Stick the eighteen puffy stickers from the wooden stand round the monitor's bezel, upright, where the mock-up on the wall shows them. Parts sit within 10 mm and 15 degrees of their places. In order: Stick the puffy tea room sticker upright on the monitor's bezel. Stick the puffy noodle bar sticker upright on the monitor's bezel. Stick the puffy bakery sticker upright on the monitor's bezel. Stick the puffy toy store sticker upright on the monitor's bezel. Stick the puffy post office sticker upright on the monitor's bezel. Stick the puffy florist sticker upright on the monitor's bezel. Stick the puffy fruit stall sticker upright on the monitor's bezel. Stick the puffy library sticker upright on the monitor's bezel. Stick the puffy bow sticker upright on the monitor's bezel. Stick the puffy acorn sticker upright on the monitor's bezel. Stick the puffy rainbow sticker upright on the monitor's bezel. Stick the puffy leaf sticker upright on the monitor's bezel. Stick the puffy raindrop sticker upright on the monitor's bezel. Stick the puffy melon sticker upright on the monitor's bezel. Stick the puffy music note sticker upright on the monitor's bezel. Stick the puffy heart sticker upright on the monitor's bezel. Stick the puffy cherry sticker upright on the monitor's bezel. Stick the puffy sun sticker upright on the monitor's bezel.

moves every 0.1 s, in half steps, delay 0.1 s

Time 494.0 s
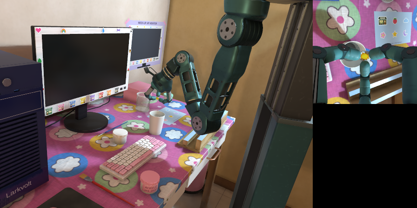C522 R506592507489583555587481546017t500483636i514508637m486508637e553590450

R419442499544460492500
R420438493546462492500
R423436488546464492500
R426434482546462492500
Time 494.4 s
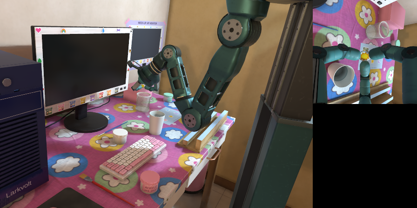C522 R487578507474561575569457559017t500483636i514508637m486508637e544588451

R431432479546464492500
R431428477548464493500
R431426475549464491500
R434426473547466490500
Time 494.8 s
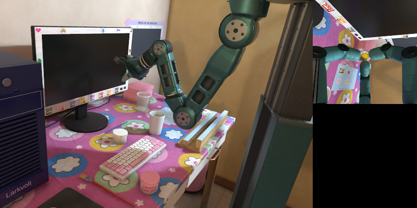C522 R471562503455535582549432555017t500483636i514508637m486508637e535586450

R433426469547468490500
R433424469547468488500
R433424467547468488500
R433424469547468488500
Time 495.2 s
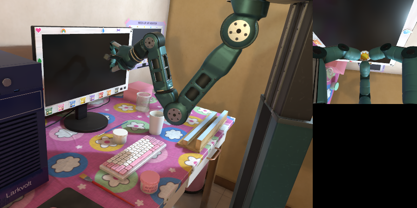C522 R456545496437511577531412537017t500483636i514508637m486508637e524581449

R434428473545468486500
R433436479542470483500
R434452494534476482500
R440466507528480481500
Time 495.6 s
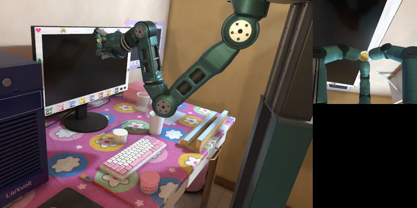C522 R441529491422496562514402512017t500483636i514508637m486508637e512574451

R450480515519484483500
R464488518513490486500
R482494511508494491500
hold
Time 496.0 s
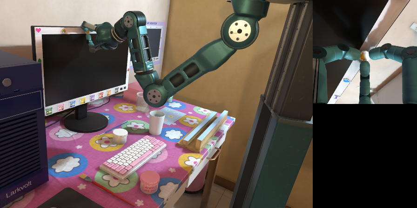C522 R431525494416498554502400499017t500483636i514508637m486508637e507568454

hold
hold
hold
R500502500
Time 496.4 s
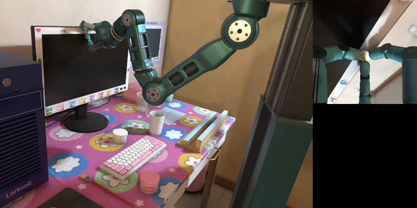C522 R431525494415498553501400499017t500483636i514508637m486508637e507568454

hold
R500500498
hold
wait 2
R495500503
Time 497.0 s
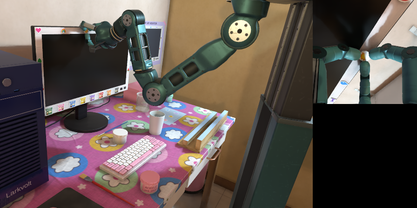C522 R431526493415498553501400499017t500483636i514508637m486508637e507568454

R491500506
hold
hold
hold
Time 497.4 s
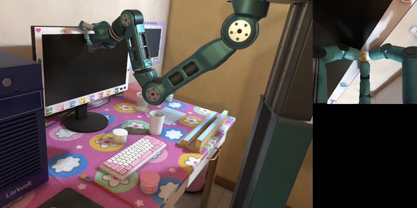C522 R429526494415498553501400499017t500483636i514508637m486508637e507568455

Rt500503499i494496495m506496495
Rt500504499i493496495m507496495
hold
Rt500504498
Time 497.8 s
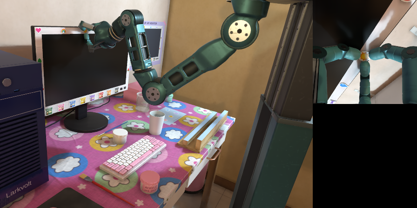C522 R430526494415498553501400499017t500483637i514508637m486508637e507568455

R495500503
R491500504
R493498505
hold
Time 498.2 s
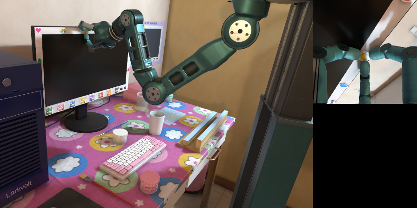C522 R429526494415498553501400499017t500483637i514508637m486508637e507568455

hold
R498502502500500500500
hold
hold
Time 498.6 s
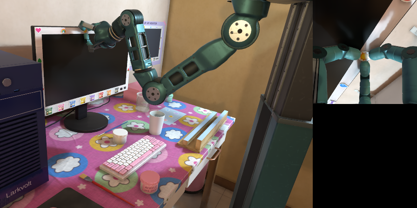C522 R429526494415498553501400499017t500483637i514508637m486508637e507568455

hold
R498500500
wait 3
R498500502t500503498i495497497m505497497
R495500503t500501499i498499499m502499499
R493498505t500499500i501500500m499500500
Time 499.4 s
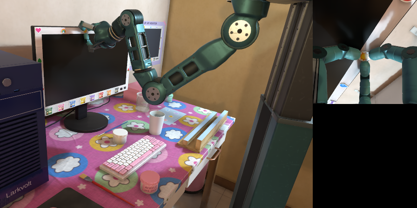C522 R429526494415499553501400499017t500483637i514508637m486508637e507568455

Ri501501500m499501500
Rt500499500
R497500504
R500500502t500499501
hold
